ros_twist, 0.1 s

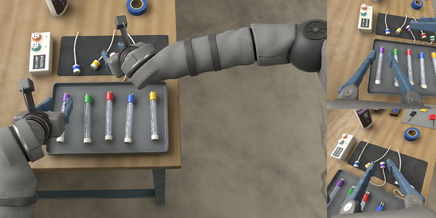R 710 91 62, 69 10 -71, 14 -99 0, 34. L 621 279 64, 60 -29 -75, -43 -90 0, 34. Camera 168 188 903, 36 -16 -92, -41 -91 0

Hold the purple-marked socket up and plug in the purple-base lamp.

right_twist: {linear: {x: 0.029, y: -0.002, z: -0.075}, angular: {x: 0.00, y: 0.00, z: 0.00}}
right_gripper: {position: 0.034}
left_twist: {linear: {x: 0.018, y: -0.014, z: -0.079}, angular: {x: 0.00, y: 0.00, z: 0.00}}
left_gripper: {position: 0.034}
